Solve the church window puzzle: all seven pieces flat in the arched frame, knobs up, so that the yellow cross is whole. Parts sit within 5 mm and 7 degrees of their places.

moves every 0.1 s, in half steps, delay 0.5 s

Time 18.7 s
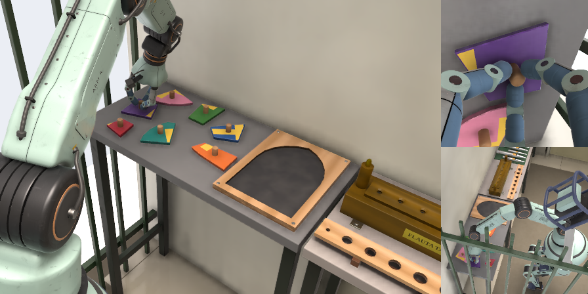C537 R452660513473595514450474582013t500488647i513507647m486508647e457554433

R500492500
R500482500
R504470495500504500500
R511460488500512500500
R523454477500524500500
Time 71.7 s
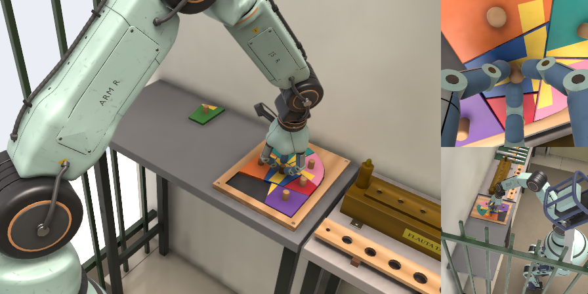C537 R542655447504596526597491521025t500480647i518510646m482510646e485538398

R443490581504496502500
R432496597505496504500
R427500600505494504500
R427500600505494504500
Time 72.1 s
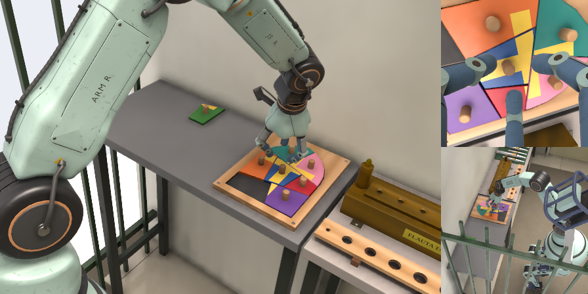C537 R539647452503596527597491521038t500473647i524513647m477513647e480534396

R427500600505496504500
R429502599505496504500
R429502599507494503500
R429506599507494503500
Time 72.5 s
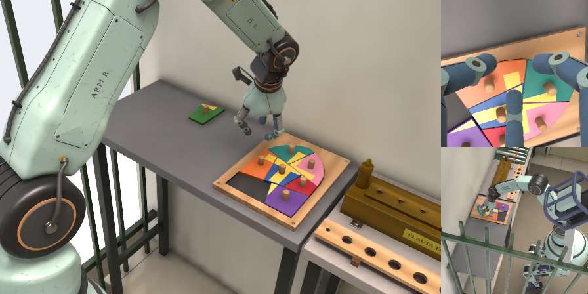C537 R525646471500596529597492525038t500472647i524513647m477513647e476535403

R435514588505496504500
R446522574505498504500
R465524552504498502500
R478520531504498502500
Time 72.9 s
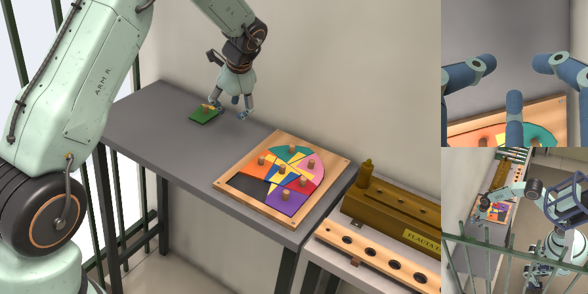C537 R509646493497595532596494528038t500472647i524513647m477513647e472540412

R490512514
R498504504
hold
hold
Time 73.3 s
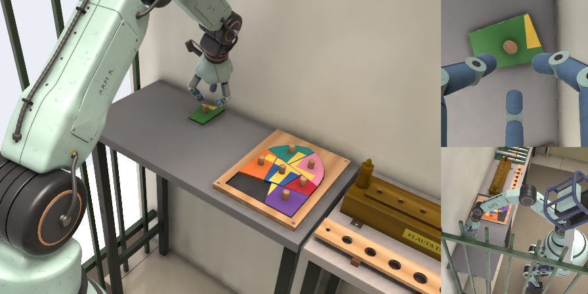C537 R497651510494594534595495530038t500472647i524513647m477513646e470546421

R502510499t500506500i496498500m504498500
R502520499
R500528500t500506500i496498500m504498500
R501530502t500506500i496498500m504498500
R501526502t500505500i496498500m504498500
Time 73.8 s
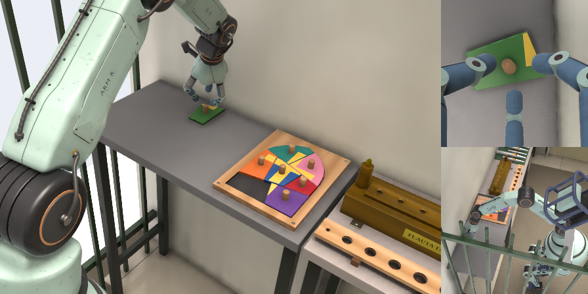C537 R496652511493593535595495530038t500472647i524513647m477513646e470548423

R500522500t500506500i496498500m504498500
R499514498t500506500i496497500m504497500
R500508500t500505500i496497500m504497500
Rt500506500i495497500m504497500
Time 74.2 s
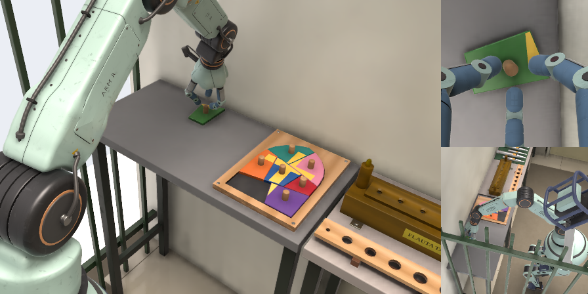C537 R496656511493593535595496530028t500479647i520511647m481511647e471550424

Rt500500499i498499500m505498500
Rt500503498i496498498m503499498
Rt500508496i490494494m509495495
Rt500513494i485491491m513492491
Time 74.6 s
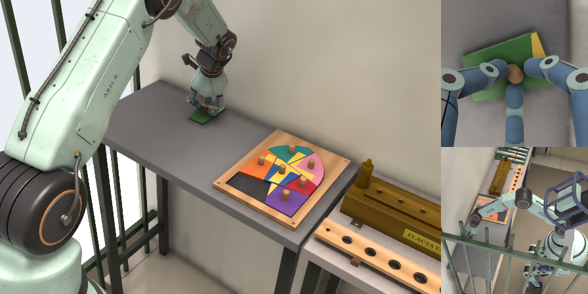C537 R496660511493593535595495530016t500486647i515509647m485509647e472552425

Rt500510495i488493493m511494493
Rt500509496m511494494
hold
hold
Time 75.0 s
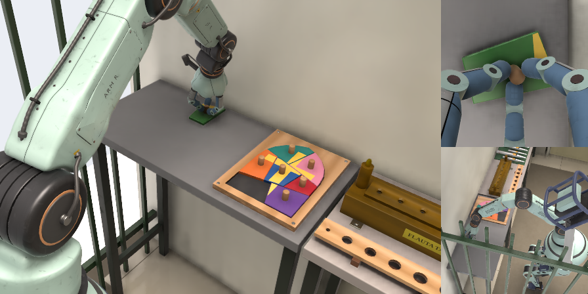C537 R496661511493593535595495530012t500488647i514508647m487507647e472552426

R500492500
R501482497
R502470492500504500500
R507460481500510500500
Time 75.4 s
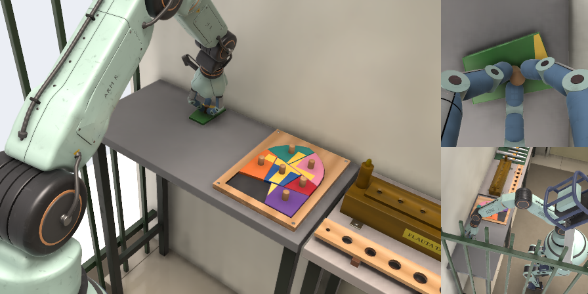C537 R496661511493593535595495530010t500489646i513508646m488507646e472552426

R514456462499524498500t500509495i488492493m512493493
R519456442497536499500t500510494i487491492m513492492
R527462420498548501500t500512494i485490491m515491491
R531470405498556501500t500512494
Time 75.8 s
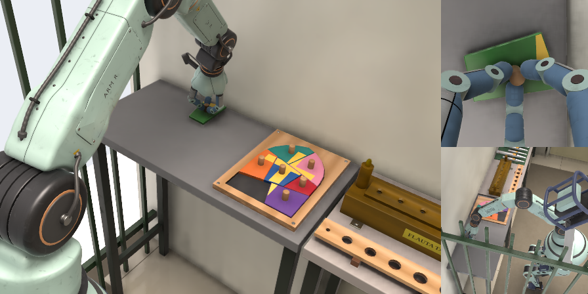C537 R497657511494593535596495529010t500489646i513508646m488507646e471550424

R534482399497560499500
R534494402496560501500
R535500400497562502500
R534500399497562502500
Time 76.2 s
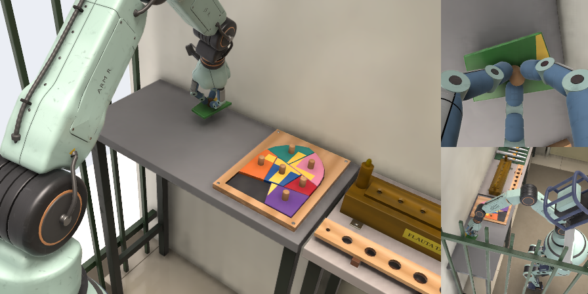C537 R500649501501594535599495510010t500489646i513508646m488507646e468539414

R536500398496562501500
R535502400496560501500
R535506400498562501500
R536510402498560501500
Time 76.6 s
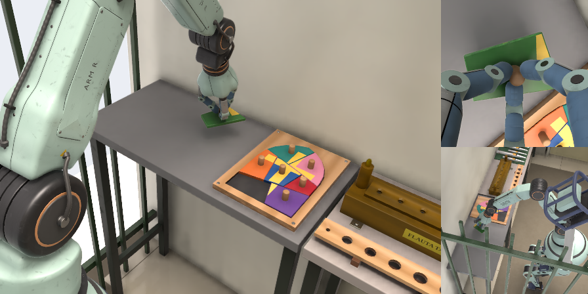C537 R509646477517594529591496460010t500489646i513507646m488507646e465530402

R532518414497552502500
R528524426497546502500
R521524448498532501500
R511520466497520499500
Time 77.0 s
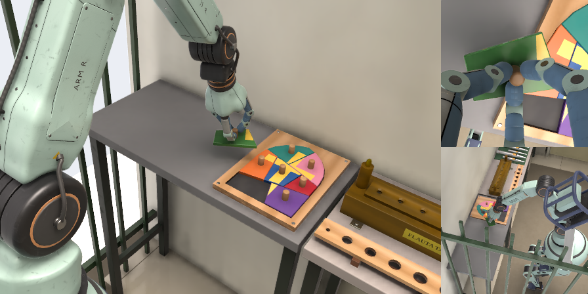C537 R516647454526595518564497423010t500489646i513507646m488507646e463526394

R505512485497510499500
hold
R500500500500500500500
R500500500
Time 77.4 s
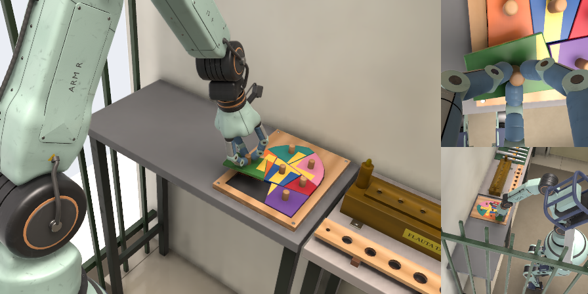C537 R522651438529595508535497406010t500489646i513507646m488507646e465526392

hold
hold
R502506499500496500500
R502512499501494502500
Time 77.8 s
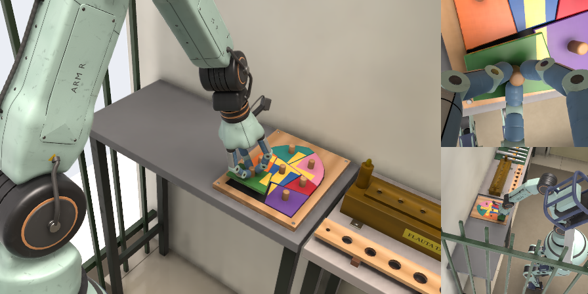C537 R523653436530595506531496405010t500489646i513507646m488507646e466526393

R502518499504496502500i485489491
R499518498503496501500
R499518498
R500516500
R501514502
R500510500
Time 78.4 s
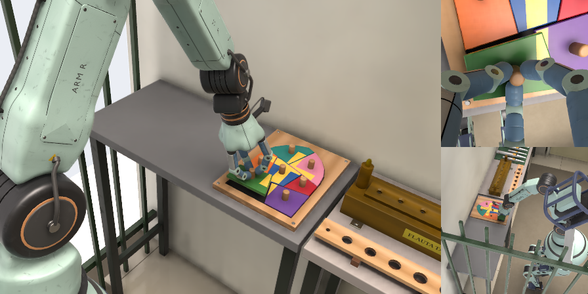C537 R523654436529596507534497406010t500489646i513507646m488507646e467527394

R500506500
hold
hold
R500496500499502503500
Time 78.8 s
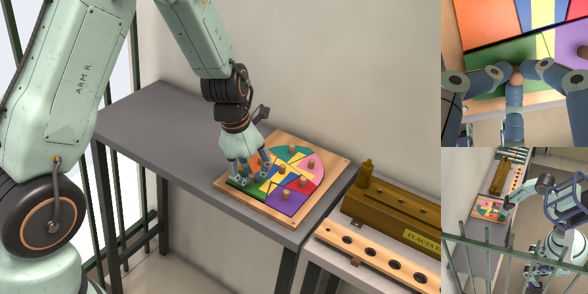C537 R523658436528596508535498406010t500489646i513507646m488506646e469528396

R503492501501502504500
R504492499502504511500
R504496499502506513500
R503502501502506511500
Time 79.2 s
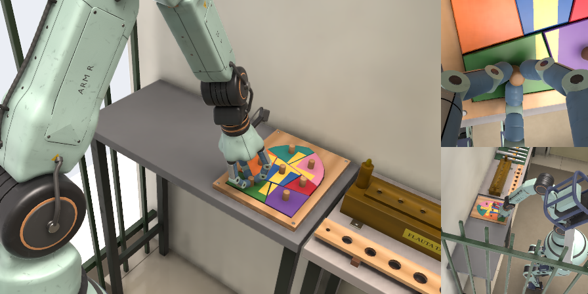C537 R523659436529595508535498406010t500489646i513507646m488506646e470529396

R501506502
R500506500
R500506500
hold
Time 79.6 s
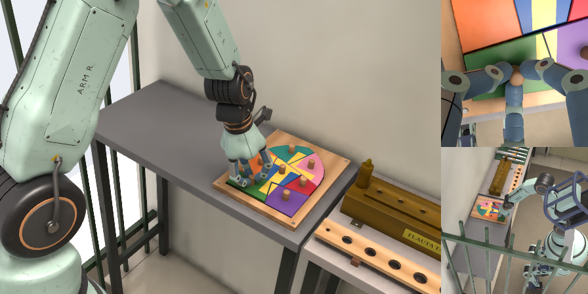C537 R523658436523597508533500405010t500489646i513507646m488506646e471529395

R502504499
hold
Rt500513493i487490492
hold
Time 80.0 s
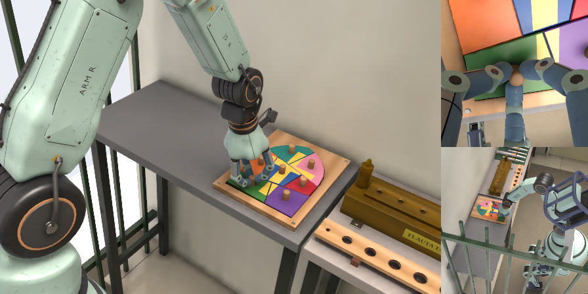C537 R523659436520597509531502405010t500489646i512507646m488507646e472529396

hold
R500502500t500507497i493495496m508496496
R500500500t500500501i499500500m501500500
R502496499t500498500i502501500m498501500
R502490499t500496500i503502500m496502500
R500474500t500488499i509505500m491505500
R498460501500498500500t500476499i519511500m481511500
R491448508500490500500t500477499i518511500m482511500
R483440514501478497500t500485500
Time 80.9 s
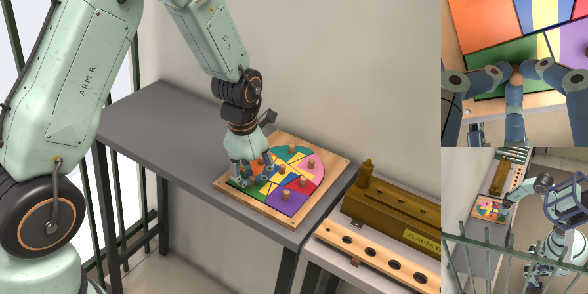C537 R523659436520597509531502405012t500488647i513507646m487507647e471529395

R475424521502468496500
R469410525501462494500i502501500
R464398529501456494500
R462390530500454493500
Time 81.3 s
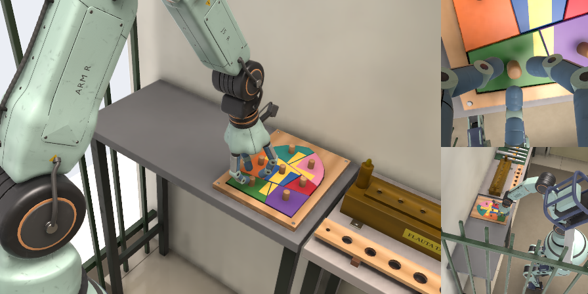C537 R523653436520597509532502405043t500470647i526514646m475514647e467526392

R461386528502452492500
R462390530502454492500
R465402527501458490500
R472420523502466492500
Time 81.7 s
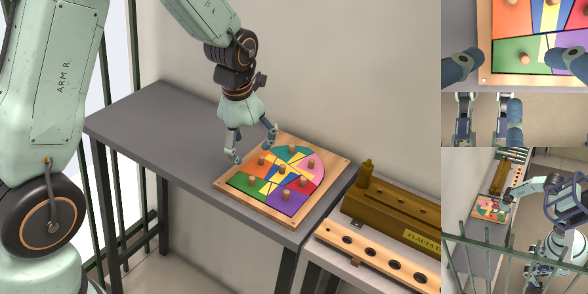C537 R516632442521596516559501419063t500460647i534520646m466520646e456520382

R479444516501476494500
R489466509501486497500
R496484505
R499496503500498500500
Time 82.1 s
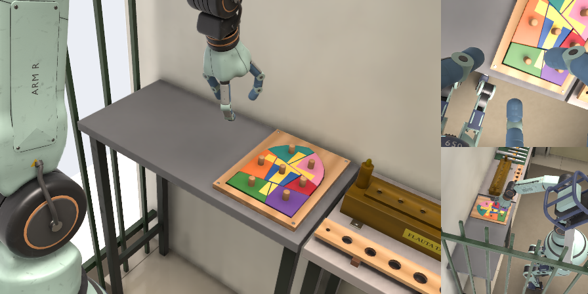C537 R509611448521595524580497440063t500460647i534520646m466520646e446516370

hold
hold
hold
hold
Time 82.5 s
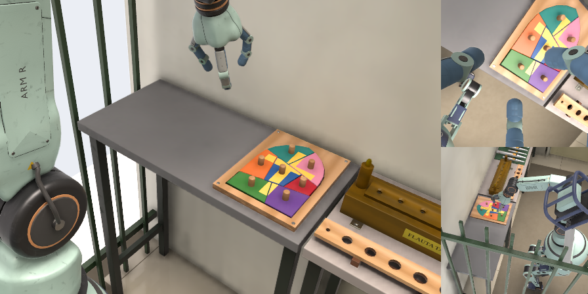C537 R505600451520594527589494454063t500460647i534520646m466520646e443516367

hold
hold
hold
hold
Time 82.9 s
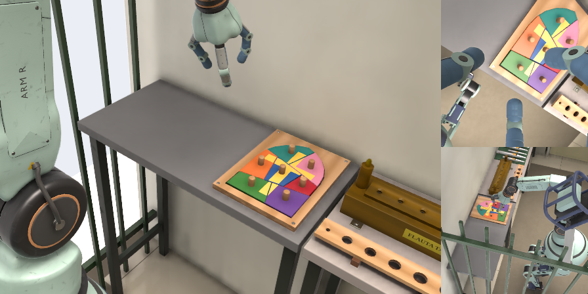C537 R505600451520594528589494455063t500460647i534520646m466520646e443516367

hold
hold
hold
hold
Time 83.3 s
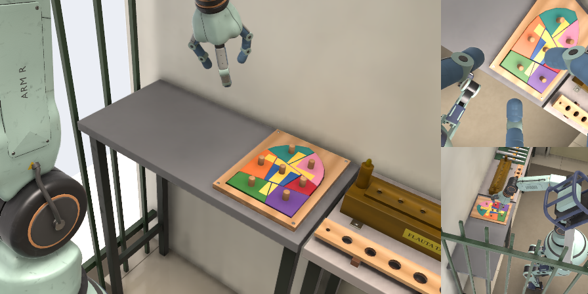C537 R505600451520594528589494454063t500460647i534520646m466520646e443516367

hold
hold
hold
hold
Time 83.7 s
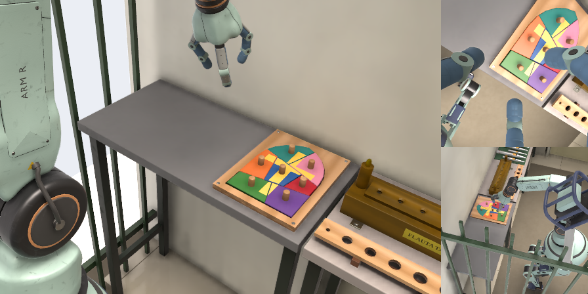C537 R505600451520594528589494454063t500460647i534520646m466520646e443516367

done
